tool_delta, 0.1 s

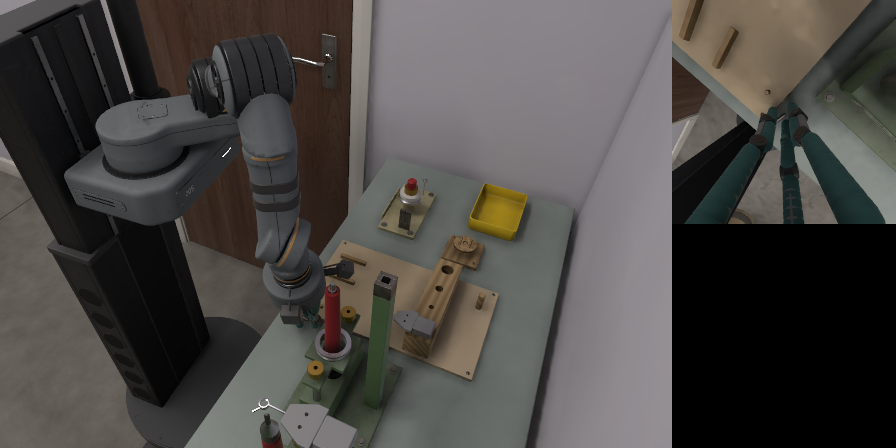R -56 797 581, 7 97 24, 83 7 -55, 19. Base. Camera 805, 0 68 73, 100 0 0

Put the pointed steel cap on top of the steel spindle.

R500500502500500500488 B500500500
